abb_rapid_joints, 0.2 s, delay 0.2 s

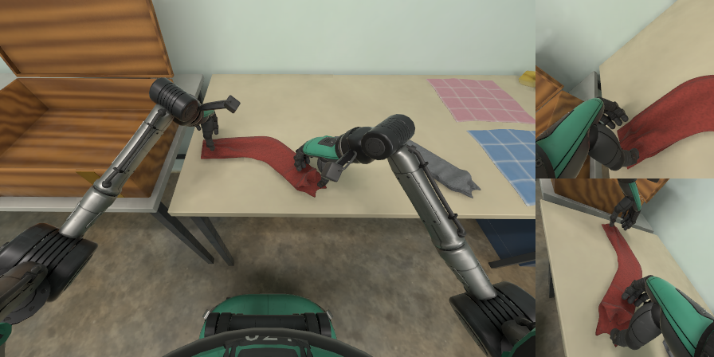R joints 23 29 -21 125 39 -85 0, 455 -109 823, -1 0 -100, 77 63 -1, 55, tips 15 12 124, 20 81 125, 4 81 125, -12 82 121, -28 85 110. L joints 43 29 -32 104 20 -85 38, 583 162 826, 0 0 -100, -100 -6 0, 51, tips 15 -14 124, 21 -79 125, 4 -80 125, -12 -80 121, -27 -82 109. Torso joints 201. Base. Head 0 45. Camera 156 0 1236, 57 0 -82, 0 -100 0
T_ROB_R: MoveAbsJ [23.2,29.3,-20.6,125.0,38.9,-84.9,-0.5], vmax, fine, tool0;
T_ROB_R: g_MoveTo 54.7;
T_ROB_R: Set_thumb [14.6,11.6,124.3];
T_ROB_R: Set_index [20.5,81.4,125.4];
T_ROB_R: Set_middle [4.0,81.2,124.7];
T_ROB_R: Set_ring [-12.4,82.3,121.3];
T_ROB_R: Set_little [-27.6,84.8,109.6];
T_ROB_L: MoveAbsJ [43.1,28.7,-32.4,103.6,20.0,-85.5,38.0], vmax, fine, tool0;
T_ROB_L: g_MoveTo 50.7;
T_ROB_L: Set_thumb [15.4,-13.9,124.3];
T_ROB_L: Set_index [21.0,-79.3,125.1];
T_ROB_L: Set_middle [3.9,-79.9,125.3];
T_ROB_L: Set_ring [-12.5,-79.8,121.4];
T_ROB_L: Set_little [-27.3,-81.8,109.4];
Set_torso [200.6];
Set_base [0.0,0.0,0.0];
Set_head [0.1,45.0];

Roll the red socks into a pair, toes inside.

T_ROB_R: MoveAbsJ [18.9,30.4,-15.2,130.6,40.9,-82.9,-1.3], vmax, fine, tool0;
T_ROB_R: g_MoveTo 70.0;
T_ROB_R: Set_thumb [14.7,4.4,124.1];
T_ROB_R: Set_index [21.4,89.6,125.1];
T_ROB_R: Set_middle [4.0,89.4,125.4];
T_ROB_R: Set_ring [-12.4,89.9,121.3];
T_ROB_R: Set_little [-27.5,91.6,108.6];
T_ROB_L: MoveAbsJ [47.5,29.0,-30.1,105.2,23.4,-92.0,36.0], vmax, fine, tool0;
T_ROB_L: Set_thumb [15.2,-13.5,124.4];
T_ROB_L: Set_index [21.1,-79.8,125.4];
T_ROB_L: Set_middle [4.0,-80.6,124.9];
T_ROB_L: Set_little [-27.2,-82.0,109.3];
Set_base [0.0,0.1,0.0];
